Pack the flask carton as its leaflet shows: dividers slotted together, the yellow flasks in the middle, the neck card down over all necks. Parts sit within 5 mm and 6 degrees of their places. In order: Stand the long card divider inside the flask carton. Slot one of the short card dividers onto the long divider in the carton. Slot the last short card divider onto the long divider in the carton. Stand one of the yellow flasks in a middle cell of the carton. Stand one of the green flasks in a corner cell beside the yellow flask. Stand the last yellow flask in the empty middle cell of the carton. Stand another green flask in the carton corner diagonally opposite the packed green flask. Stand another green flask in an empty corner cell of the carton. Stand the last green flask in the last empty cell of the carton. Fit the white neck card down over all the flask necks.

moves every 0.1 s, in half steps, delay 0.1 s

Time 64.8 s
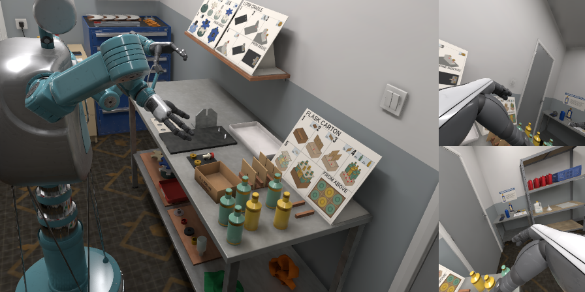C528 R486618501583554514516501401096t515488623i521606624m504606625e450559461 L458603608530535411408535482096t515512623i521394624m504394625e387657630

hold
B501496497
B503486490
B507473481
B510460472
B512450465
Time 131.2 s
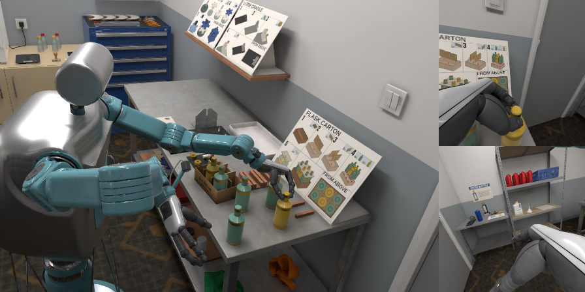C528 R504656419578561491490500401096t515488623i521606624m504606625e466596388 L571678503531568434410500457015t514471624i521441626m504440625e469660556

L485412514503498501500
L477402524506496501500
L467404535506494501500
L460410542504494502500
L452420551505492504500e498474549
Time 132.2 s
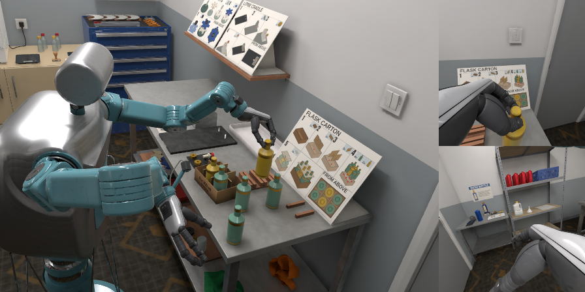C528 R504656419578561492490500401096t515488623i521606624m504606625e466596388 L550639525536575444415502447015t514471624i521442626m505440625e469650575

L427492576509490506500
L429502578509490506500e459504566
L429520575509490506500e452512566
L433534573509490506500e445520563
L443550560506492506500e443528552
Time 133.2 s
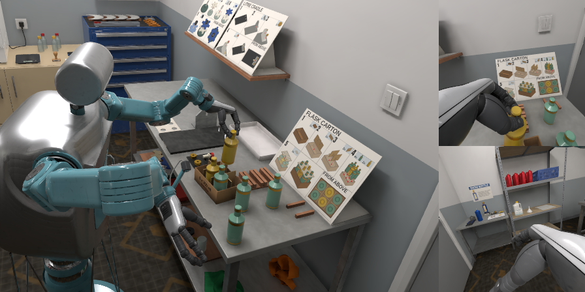C528 R504656419578561491490500401096t515488623i521606624m504606625e466596388 L524649554539582458424503436015t516471625i521442626m505441624e449657600

hold
Lt503483495m500503499
hold
hold
L501514497501500502500
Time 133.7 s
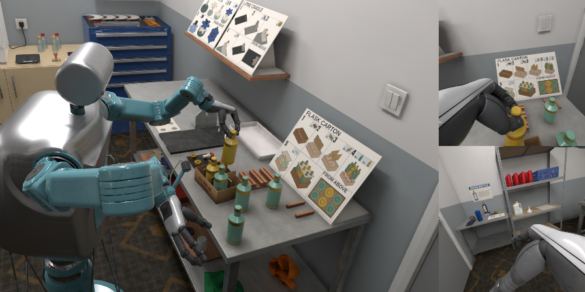C528 R504656419578561491490500401096t515488623i521606624m504606625e466596388 L525649554538582458424503436015t516471625i521442626m504441625e449657600

L502528496502500503500
L503538498
L502538499
L501526497
L501512494499500498500
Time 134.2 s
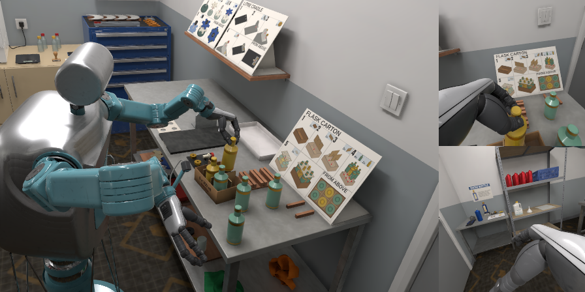C528 R504656420578561491490500401096t515488623i521606624m504606625e466596388 L525657553537583459424502436015t516471625i521442626m504441625e447660600

L498508501495500496500
L492510510489500493500
L484512515485500491500
L479516516484500489500
L482520513487500491500
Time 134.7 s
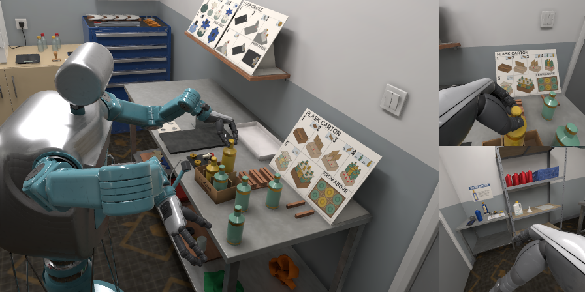C528 R504656420578561492490500401096t515488623i521606624m504606625e466596388 L523660555542577452424501436015t516471625i521442626m504441625e441664602

L489524509490500495500
L494532506493500497500
L498542504
L500552504
L502558503e473516503
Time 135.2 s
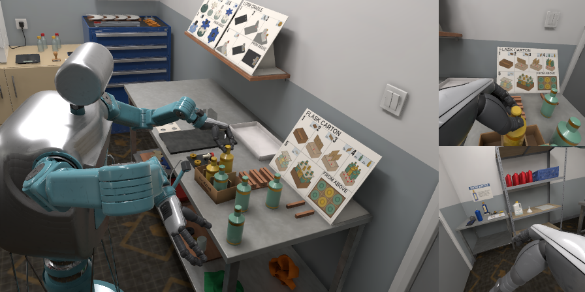C528 R504656419578561492490500401096t515488623i521606624m504606625e466596388 L521668556544572447424500436015t516471625i521442626m504441625e431669605

L501548502
L500532500
L499516498
hold
hold
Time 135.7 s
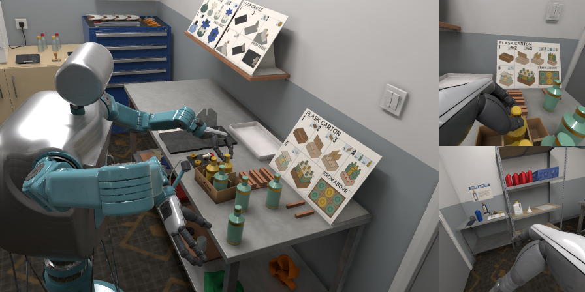C528 R504656419578561491490500401096t515488623i521606624m504606625e466596388 L521677557545572447424500436015t516471625i521442626m504441624e426672605

Lt501483495
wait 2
Lt501491498i500506498m500501500
Lt501500500i500501500m500501500
Lt500501500i500499500m500499500
Lt500502500i500498500m500498500
Lt500502500i500498500m500497500
Lt500502500i500497500m500497500
Lt500507499i500489499m500491500
Lt499504499i500490499
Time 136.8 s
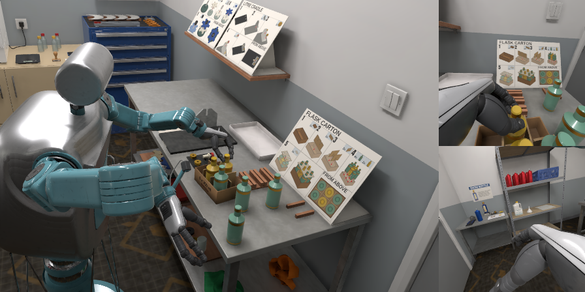C528 R504656419578561491490500401096t515488623i521606624m504606625e466596388 L521678557544573447424500435021t516474625i521438626m504438625e426672605

Lt499502500
Li500498500
Lt500499500
hold
hold
L502474496499504498500t500505500i500495500m500494501
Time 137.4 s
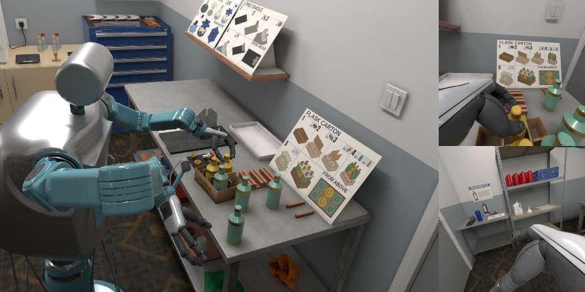C528 R504656419578561491490500401096t515488623i521606624m504606625e466596388 L521678557544572447424500435033t515478624i521429625m504430625e426672605

L507452489496508498500t500511500i500489500m500488500
L519452469494520494500t500511500i500488500m500488500
L528470451491530494500t500508500
L534484438489534493500
L536490433487536494500
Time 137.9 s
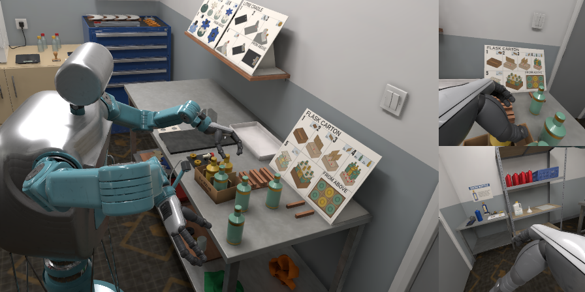C528 R504656419578561491489500401096t515488623i521606624m504606625e466596388 L526669549537568437414500449056t515489624i521417625m504417625e432670604

L539494431487536494500
L540496428487534494500
L540500425488532496500
L538500429491528496500
L525500454493516497500
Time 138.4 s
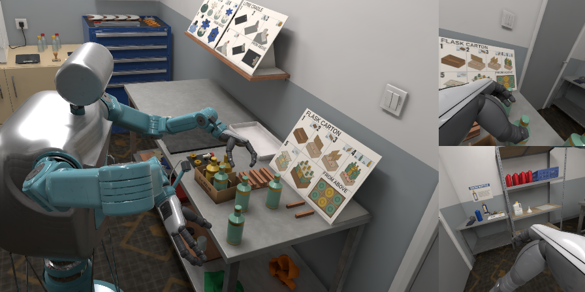C528 R504656420578561491489500401096t515488623i521606624m504606625e466596388 L535667529518559421402500478058t515490624i521416625m504417625e443671595

hold
hold
hold
hold
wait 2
L500518493t500494500i500505500m500505500
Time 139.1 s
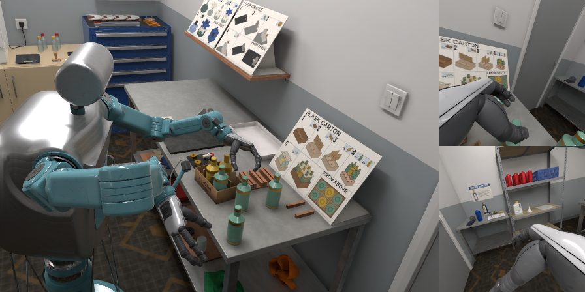C528 R504656419578561491490500401096t515488623i521606624m504606625e466596388 L537667525515557419402500482058t515490624i521416625m504417625e447672591

L503538486
L503544486i500505500m500505500
L502538492t500496500i500505500m500505500
L501530497t500496500i500505500m500505500e494506502
L499526498i500505500m500505500
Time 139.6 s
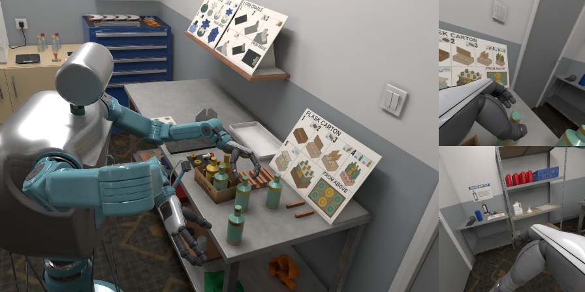C528 R504656419578561491490500401096t515488623i521606624m504606625e466596388 L537674523515557419402500482047t515484624i521422625m504422625e446675589

L500514500t500496500i500505500m500504500
Lt500496500i500505500m500504500
Lt500496500i500505500m500504500
Lt500496500i500505500m500504500
Lt500495500i500505500m500504500
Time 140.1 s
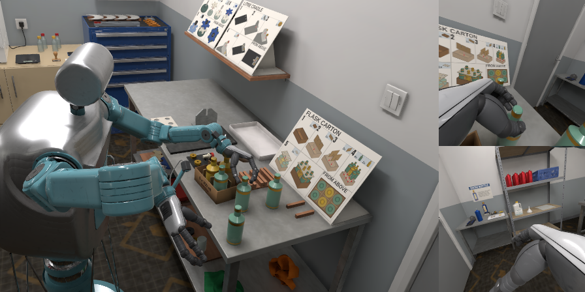C528 R504656419578561491490500401096t515488623i521606624m504606625e466596388 L537678522515557419402500482033t515478625i521430625m504430625e445676589

Lt500495500i500505500m500504500
Lt500495500i500505500m500504500
Lt500495500i500505500m500504500
Lt499495500i500505500m500504500
Lt499500500i500501500m500504500
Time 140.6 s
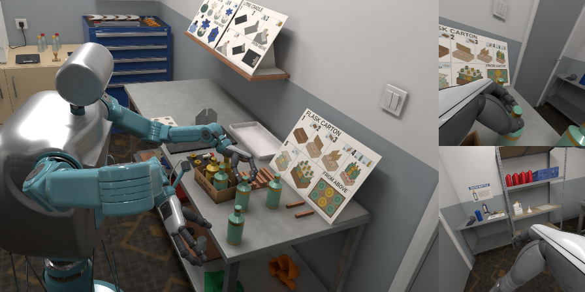C528 R504656419578561491490500401096t515488623i521606624m504606625e466596388 L537678522515557419402500482020t516472625i521437626m505436625e445675589

Lm500504500
Lt500497499i500503499m499500500
L500496500t501490497i499507498m500500499
L498470501t501484496i499510497m500502499
L498438504500498500500t502481495i499512496m500505498
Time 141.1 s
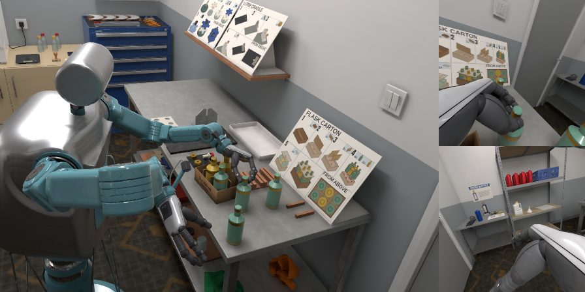C528 R504656420578561491490500401096t515488623i521606624m504606625e466596388 L537678522515557419402500482017t515471624i521439626m504438625e445675589

L495410508500496500500t502483495
L492398514500496500500
L489394521502494499500
L487394525502492499500t503484495
L483396530501490502500
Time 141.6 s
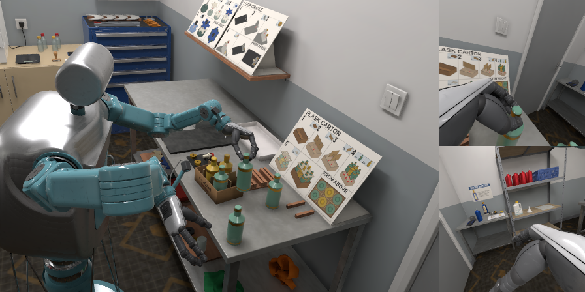C528 R504656420578561491489500401096t515488623i521606624m504606625e466596388 L536654526518558421402501478016t514469624i521439626m504438625e450667592

L480398536501488502500
L475404546500486500500
L470412554502484499500
L463426566503480501500
L460440575503478501500
